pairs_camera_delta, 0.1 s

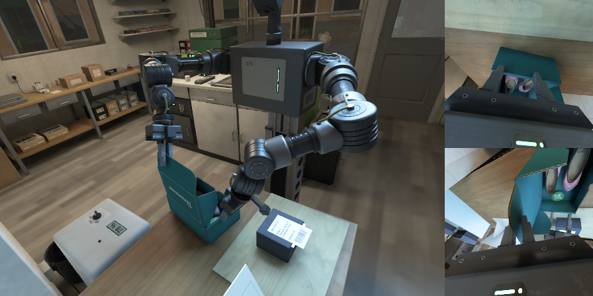R -183 47 739, 7 100 -4, 69 -2 73, 12. L 28 220 777, -22 64 74, -72 41 -57, 60. Base. Camera 1500, -8 -85 -52

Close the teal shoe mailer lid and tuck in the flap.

R: position x=+8 y=+3 z=+4 rotation rx=-6.7 ry=-2.7 rz=+5.6 grip=-2 | L: position x=+0 y=+5 z=+4 rotation rx=-0.2 ry=+0.3 rz=-0.2 grip=+1 | base forward=+0 left=+0 turn_left=+0.0
